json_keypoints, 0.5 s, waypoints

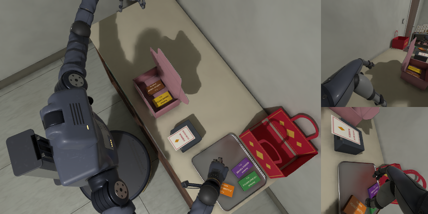R 501 -318 906, 29 -20 -93, 62 78 3, 64, tips 15 7 124, 24 86 126, 6 86 125, -10 40 66, -21 39 60. L 463 570 1029, -8 -59 -81, -91 37 -18, 96, tips 15 12 123, 23 -106 124, 6 -106 125, -10 -40 66, -21 -39 59. Base. Camera 235 -282 2054, 13 29 -95, 91 -41 0
{"right": {"points": [465.3, -294.2, 1017.7, 474.5, -351.1, 904.4, 526.8, -285.2, 906.8], "thumb": [15.0, 7.0, 124.4], "index": [23.9, 86.2, 125.5], "middle": [6.4, 86.0, 125.4], "ring": [-9.8, 39.9, 65.9], "little": [-21.3, 38.6, 59.8]}, "left": {"points": [472.7, 640.1, 1126.2, 410.3, 591.0, 1019.1, 516.2, 548.4, 1039.8], "thumb": [15.1, 12.3, 123.0], "index": [23.2, -105.5, 124.3], "middle": [6.1, -106.2, 125.3], "ring": [-9.7, -40.3, 65.8], "little": [-20.8, -39.4, 59.4]}, "base": [0.0, 0.0, 0.000]}

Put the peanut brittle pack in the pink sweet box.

{"right": {"points": [482.4, -367.6, 947.8, 486.7, -425.5, 834.6, 544.2, -363.8, 836.7], "thumb": [15.1, 7.0, 124.4], "index": [23.9, 86.4, 125.5], "middle": [6.3, 86.1, 125.4], "ring": [-9.9, 39.9, 65.8], "little": [-21.1, 38.6, 59.9]}, "left": {"points": [472.9, 640.1, 1126.1, 410.4, 591.1, 1019.1, 516.3, 548.4, 1039.6], "thumb": [15.0, 12.0, 123.1], "index": [23.1, -105.7, 124.2], "middle": [6.2, -106.2, 125.3], "ring": [-9.8, -40.4, 65.7], "little": [-20.6, -39.5, 59.5]}, "base": [0.1, 0.0, -0.001]}
